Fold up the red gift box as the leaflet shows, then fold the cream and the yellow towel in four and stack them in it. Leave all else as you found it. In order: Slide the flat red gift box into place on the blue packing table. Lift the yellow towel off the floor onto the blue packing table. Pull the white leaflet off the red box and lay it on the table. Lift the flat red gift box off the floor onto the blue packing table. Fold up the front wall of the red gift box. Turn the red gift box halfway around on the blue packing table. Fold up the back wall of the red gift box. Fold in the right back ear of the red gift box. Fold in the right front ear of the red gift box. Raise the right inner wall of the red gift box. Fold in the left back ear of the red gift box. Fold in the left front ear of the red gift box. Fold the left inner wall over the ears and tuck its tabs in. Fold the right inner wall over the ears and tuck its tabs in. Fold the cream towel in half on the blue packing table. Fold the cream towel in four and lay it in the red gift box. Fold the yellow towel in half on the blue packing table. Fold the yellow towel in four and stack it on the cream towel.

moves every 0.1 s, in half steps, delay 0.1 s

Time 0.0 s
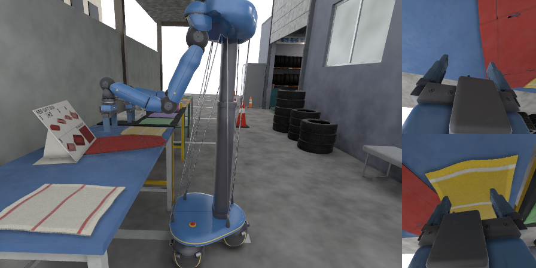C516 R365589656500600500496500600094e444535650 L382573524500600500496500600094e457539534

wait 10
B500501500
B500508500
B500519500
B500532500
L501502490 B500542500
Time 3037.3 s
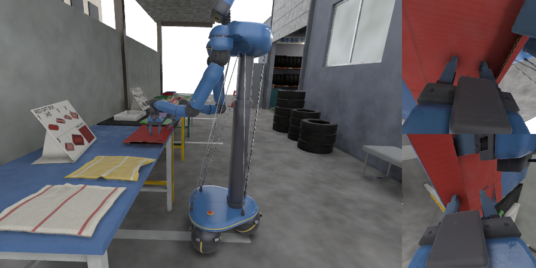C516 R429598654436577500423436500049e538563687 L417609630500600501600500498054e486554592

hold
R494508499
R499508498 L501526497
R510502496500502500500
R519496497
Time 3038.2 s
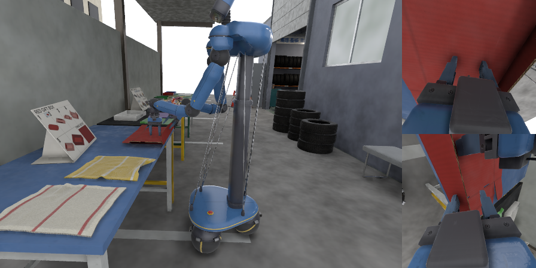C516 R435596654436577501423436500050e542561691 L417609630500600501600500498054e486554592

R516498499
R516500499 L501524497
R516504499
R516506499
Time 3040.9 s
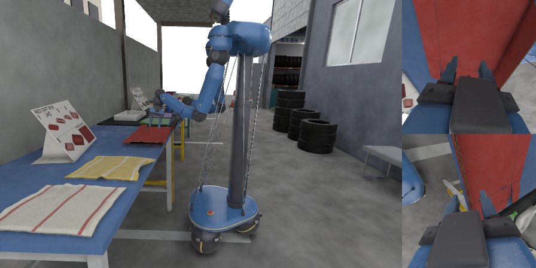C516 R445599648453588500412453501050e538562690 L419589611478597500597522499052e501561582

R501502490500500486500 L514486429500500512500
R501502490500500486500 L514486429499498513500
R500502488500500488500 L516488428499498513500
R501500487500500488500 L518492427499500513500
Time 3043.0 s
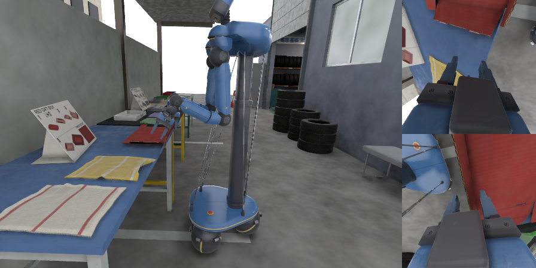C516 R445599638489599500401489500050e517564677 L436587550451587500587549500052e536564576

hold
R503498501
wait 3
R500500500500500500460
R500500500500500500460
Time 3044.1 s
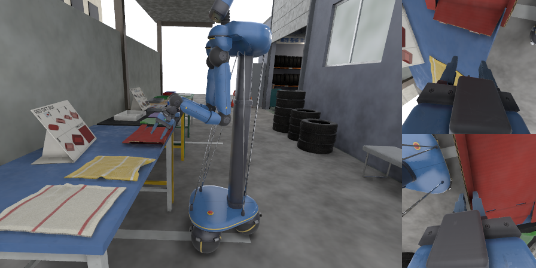C516 R446599638489599500401489500011e517564677 L436587550451587500587549500052e536564576

hold
hold
hold
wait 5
R500502488499512498500
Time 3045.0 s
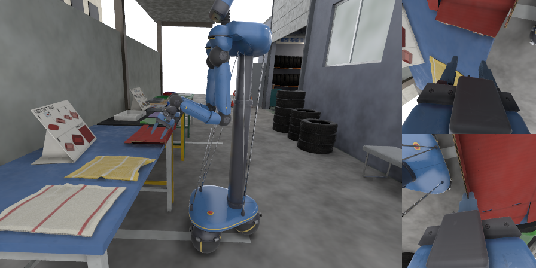C516 R446599638489599500401489500002e517564677 L436587550451587500587549500052e536564576

R501502476499526498500
R500502469500530500500
R500500469500530500500
R498500471499530498500
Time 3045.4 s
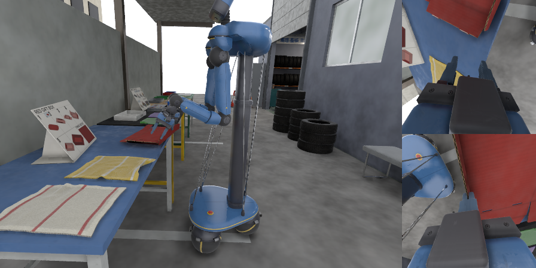C516 R446599632489599502403489520002e514564675 L436587550451587500587549500052e536564576

R495500470499530498500
R493500471500528500500
R491500470500528500500
R489500471499530498500
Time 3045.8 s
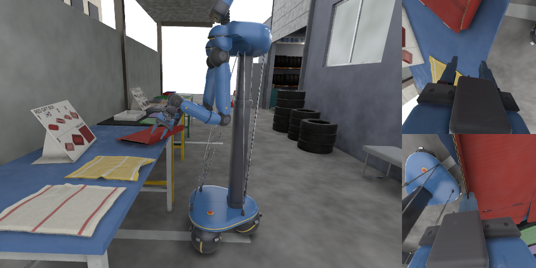C516 R444599625490599505410489541002e510563670 L436587550451587500587549500052e536564576

R489500471499530498500
R489500471498528501500
R487500473498528501500
R485500472498530501500
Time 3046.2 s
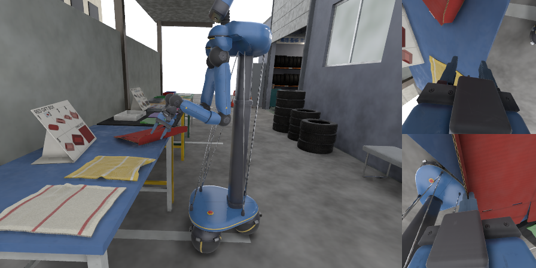C516 R442599619492599507421489561002e505562665 L436587550451587500587549500052e536564576

R483500473498530501500
R481500474498528501500
R481500474498528501500
R479500475498528501500
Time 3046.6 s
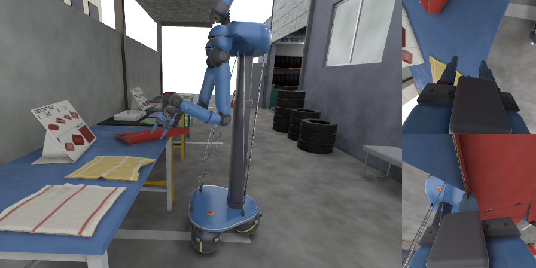C516 R438599613493599509437489577002e499560660 L436587550451587500587549500052e536564576

R479500478497530499500
R479500478497530499500
R477500479500528500500
R475500480500528500500
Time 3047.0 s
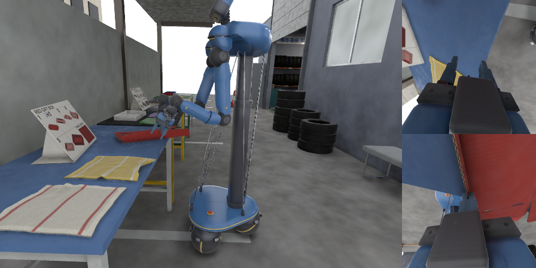C516 R433599608496599510456490589002e494557655 L436587550451587500587549500052e536564576

R475500483500530500500
R475500483498530501500
R474500486498530501500
R474500486498528501500
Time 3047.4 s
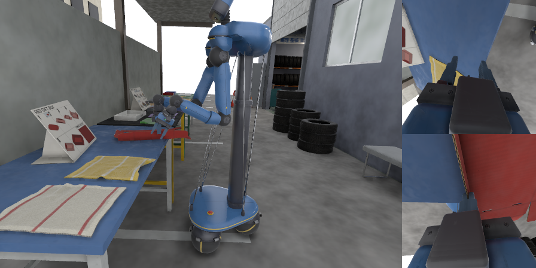C516 R427599605498599510477489597002e488553651 L436587550451587500587549500052e536564576

R473500487498528501500
R474500488500530500500
R476500492500528500500
R485500495
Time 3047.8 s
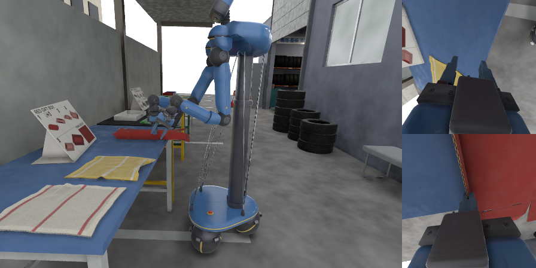C516 R422599602501599511499489599002e482549647 L436587550451587500587549500052e536564576

R494500499498504501500
hold
hold
R489500498501514502500
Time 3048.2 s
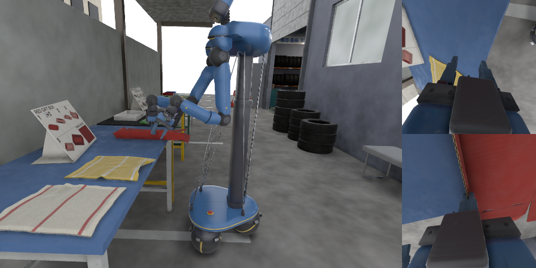C516 R421599602501599510500490599002e482549647 L436587550451587500587549500052e536564576

R476500496501526502500
R471500495500530500500
R471500495498530501500
R473500498498530501500
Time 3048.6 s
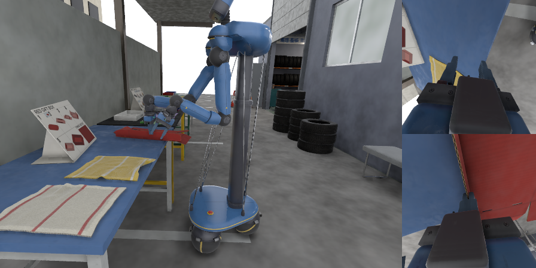C516 R415599601503599510522489597002e476544644 L436587550451587500587549500052e536564576

R475500502500528500500
R475500502500528500500
R474500504500530500500
R475500506500530500500
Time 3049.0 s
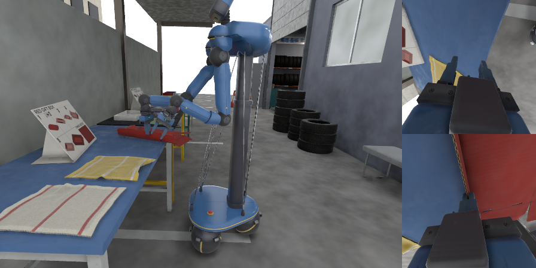C516 R410599602505599510542489590002e471540643 L436587550451587500587549500052e536564576

R474500507499530503500
R477500508499530503500
R478500509500530500500
R478500514500528500500
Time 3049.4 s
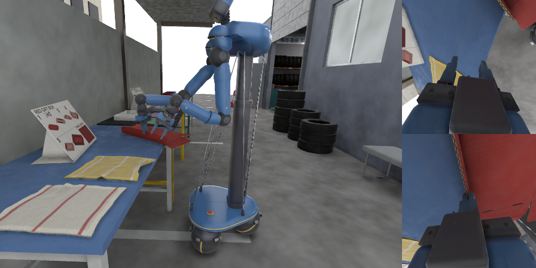C516 R404599604507599508562489578002e466536643 L436587550451587500587549500052e536564576

R478500514500528500500
R479502516501530502500
R480502517501530502500
R483500518501530502500 L500500500
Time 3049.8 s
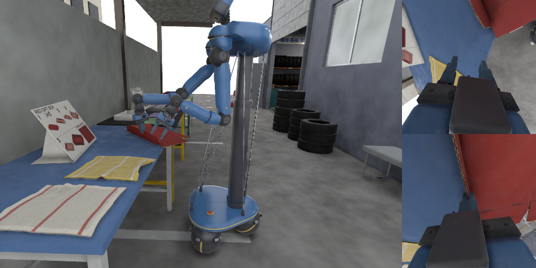C516 R400599607509599507577489563002e462534644 L436587550451587500587549500052e536564576

R484500520501530502500
R485500521501530502500
R487500520501528502500
R488500522501530502500
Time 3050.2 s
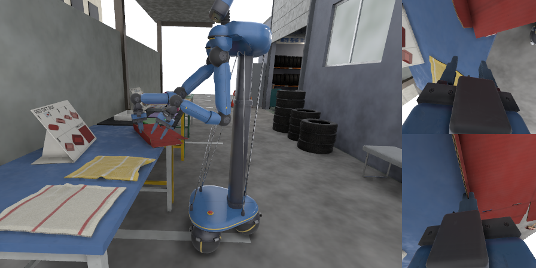C516 R397599611510599505588489546002e461533646 L436587550451587500587549500052e536564576

R489500524501530502500
R490500525501528502500
R491500527501528502500
R494500528501530502500
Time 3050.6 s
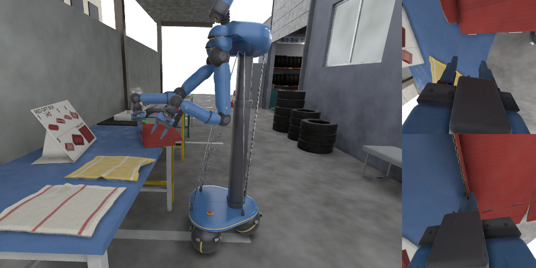C516 R394599617511599502597489523002e460534650 L436587550451587500587549500052e536564576

R497500528500530500500
R497500528500530500500
R500500526503526501500
R501500516503516501500
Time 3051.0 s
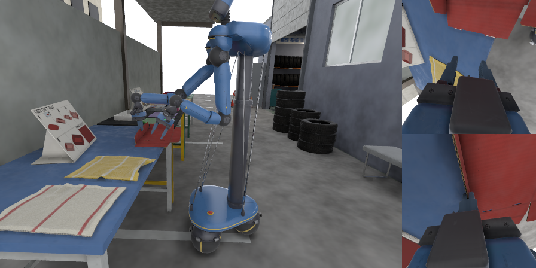C516 R394599623511599499599489501002e461537654 L436587550451587500587549500052e536564576

R499500506
hold
R500500500
hold
hold
